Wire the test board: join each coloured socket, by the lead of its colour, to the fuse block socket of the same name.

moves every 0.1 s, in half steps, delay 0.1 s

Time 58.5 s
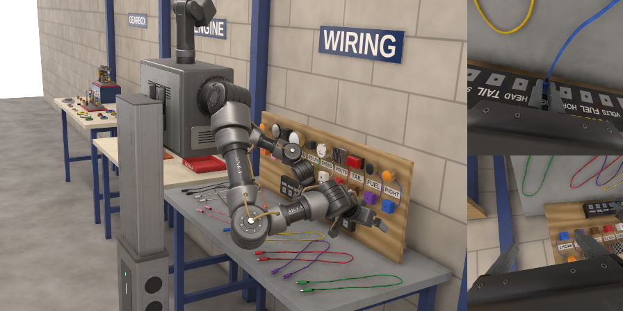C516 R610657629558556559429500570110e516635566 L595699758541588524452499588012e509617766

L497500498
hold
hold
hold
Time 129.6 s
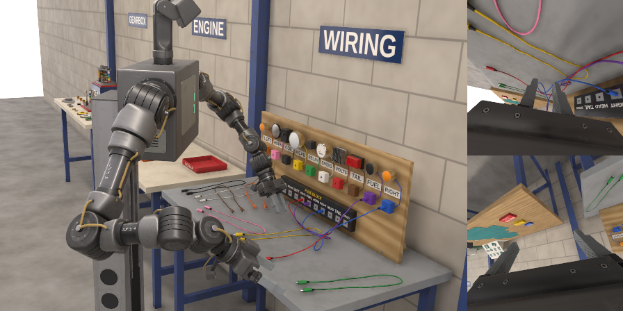C516 R533658540582557512485500599110e419635546 L553692735537577448582500558030e495602812

L487504452500542500500
L487506452500540500500
L487506452500540500500
L487506452500542500500
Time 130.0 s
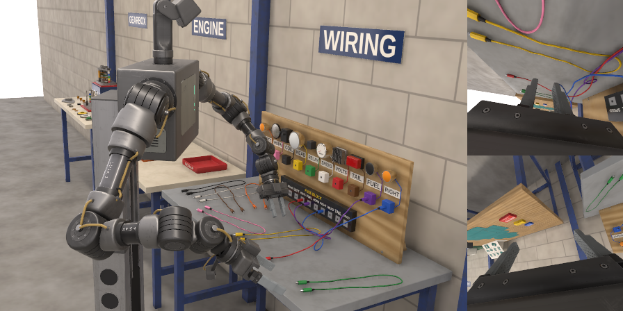C516 R533658540582557512485500599110e419635546 L550693726521577439595500532030e502604807

L488506453500542500500
L486506454500542500500
L487506452500542500500
L487506452502542501500
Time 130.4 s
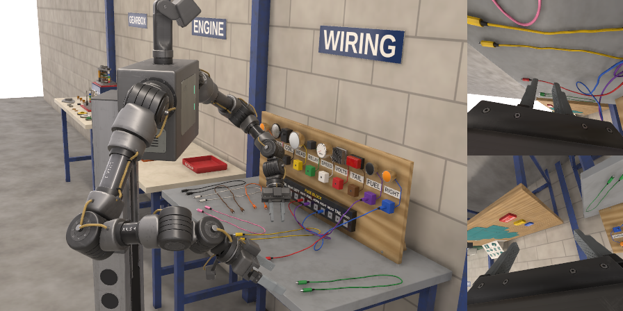C516 R533658540582557512485500599110e419635546 L547695716503577436600499504030e510606800

L487506452501540503500
L487504452500540500500
L486504454500542500500
L486502454500544500500
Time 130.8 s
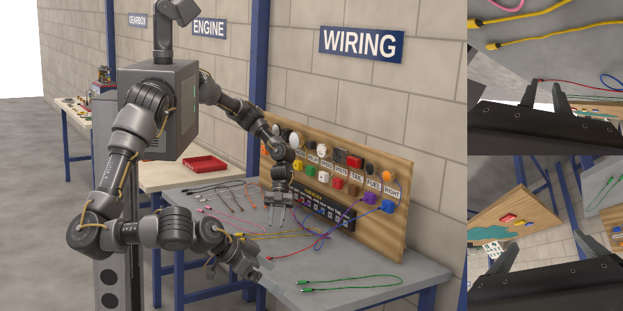C516 R533658539582557512485500599110e419635546 L545696707485577437597500477030e520608790

L486502454502542501500
L485504451500542500500e555494423
L487504452500540500500
L488504453500540500500
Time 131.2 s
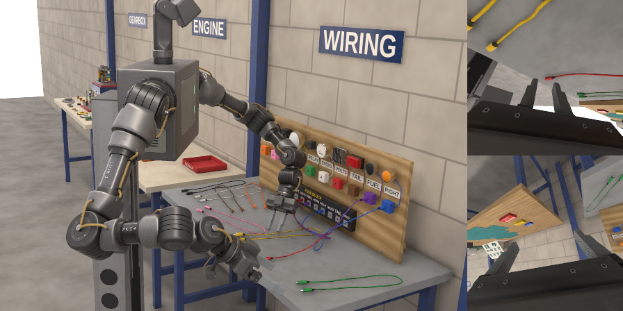C516 R533658540582557512485500599110e419635546 L542696698467577444586500449030e531608776

L487506452500542500500
L487508452500544500500
L486510454500542500500
L487510452501542498500
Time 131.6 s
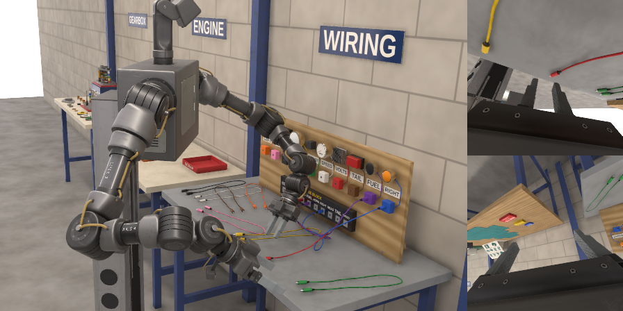C516 R533658540582557512485500599110e419635546 L539698689453576456568500427030e539607758

L486514454503542499500
L487516455502538501500
L489516461500534500500
L491514469500528500500
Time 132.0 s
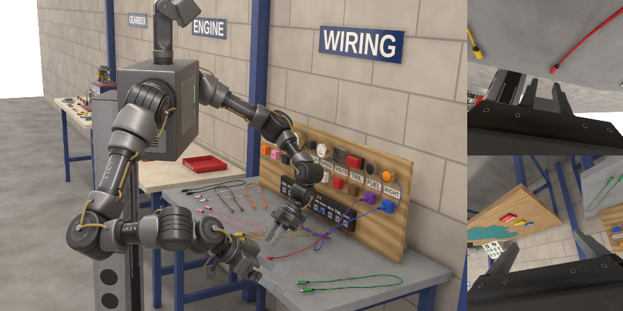C516 R533658539582557512485500599110e419635546 L536700679442576471546500411030e544606735

L493510480500520500500
L496504491501510498500
L499502497
hold
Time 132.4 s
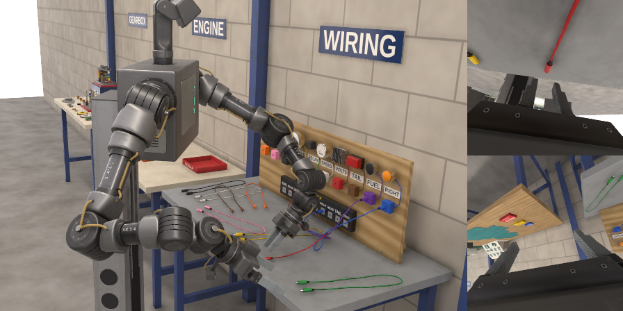C516 R533658539582557512485500599110e419635546 L535702675439577479532500405030e543606722

hold
hold
L500506500
L500514500499500502500
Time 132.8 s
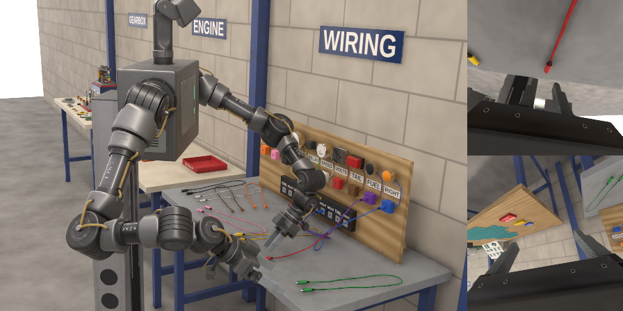C516 R533658540582557512485500599110e419635546 L535702675439577480532500405030e543606722

L499526502499502502500
L499534502
L500536500
L503532499
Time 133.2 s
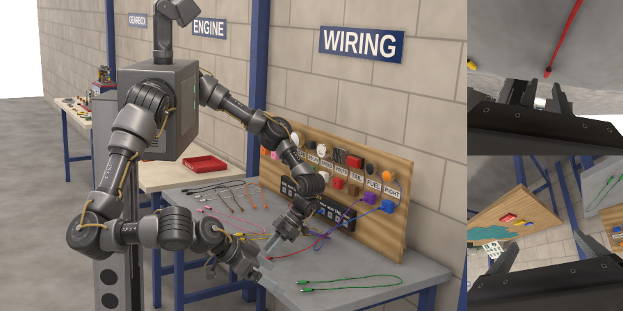C516 R533658540582557512485500599110e419635546 L535707675438576480531500405030e541609717

L500524500
L500514500
L499508502
hold
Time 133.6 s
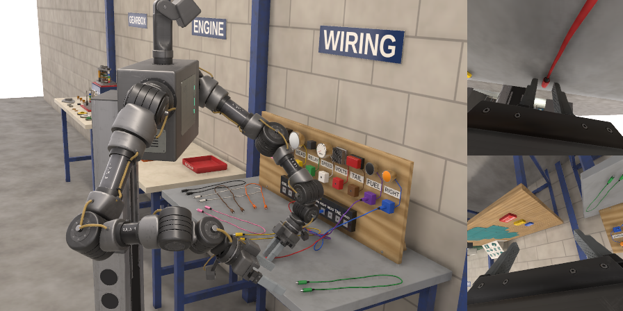C516 R533658539582557512485500599110e419635546 L535712675439576480531500405030e538612712

hold
hold
L500498500500500500470
hold
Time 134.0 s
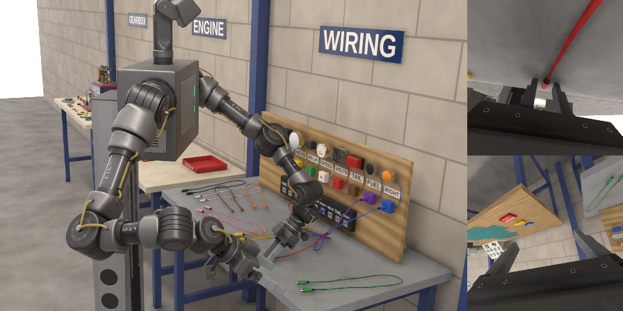C516 R533658539582557512485500599110e419635546 L535712675439576480531500405030e537613712

hold
hold
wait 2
L500492500
L500480500
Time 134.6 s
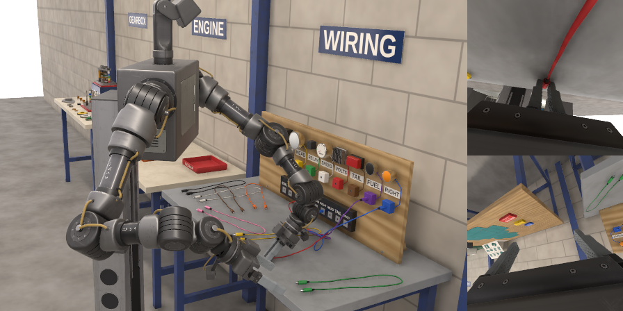C516 R533658539582557512485500599110e419635546 L535712675439576480531500405012e537613712

L501464498499496502500
L502452497499492502500
L505446491498484503500
L506446485497476505500
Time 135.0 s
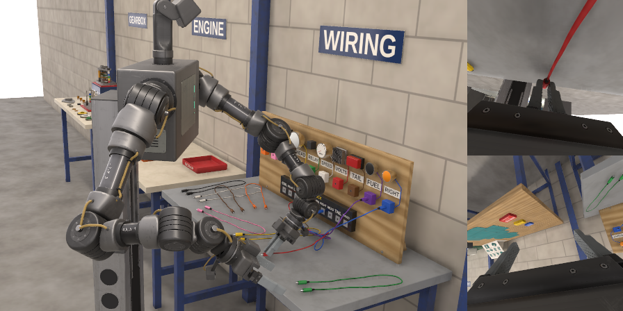C516 R533658539582557512485500599110e419635546 L535706674439576478534500406012e541609719

L512452479496468507500
L517458475493462508500
L518464474493458508500
L522466476494458506500
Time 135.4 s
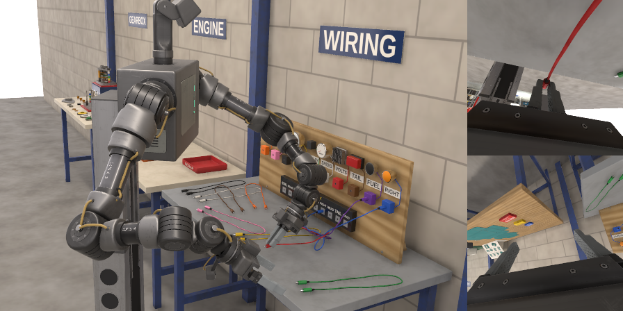C516 R533658539582557512485500599110e419635546 L537697670442573465551499414012e543607731

L525466478494458506500
L530466481492458505500
L532468482493456503500
L535470484493458503500
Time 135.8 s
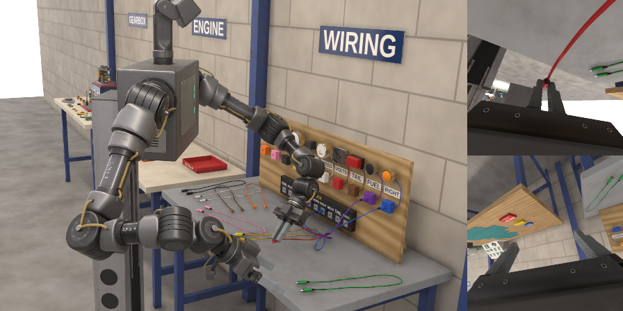C516 R533658540582557512485500599110e419635546 L542690666452569446574499432012e541610745

L538470488493458503500
L540472491493458503500
L544472493495456501500
L543472495495456501500
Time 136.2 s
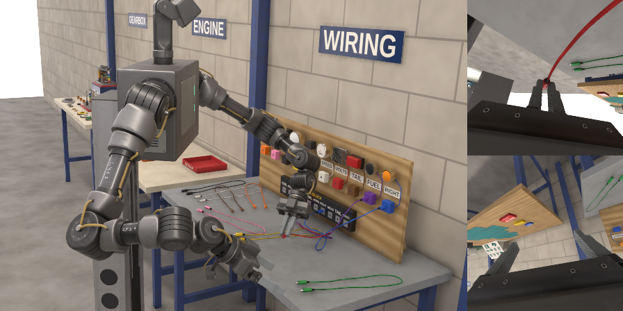C516 R533658539582557512485500599110e419635546 L550684663468566432590498456012e536613756

L544472501496458500500e475512546
L546474504496458500500e477510542
L546476509496458500500e475510538
L548476513496456500500
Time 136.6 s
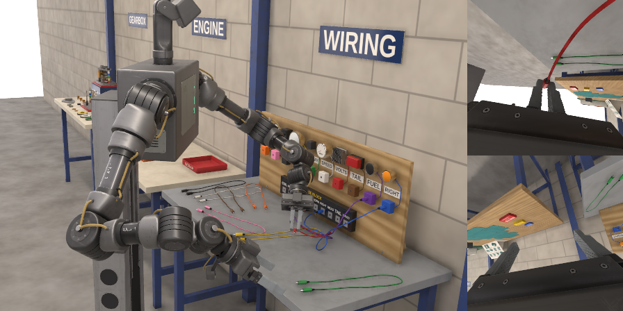C516 R533658540582557512485500599110e419635546 L559679663489564424599498484012e531616765

L548476517498456499500
L549478520498456499500
L548478524498458499500
L548480529498458499500
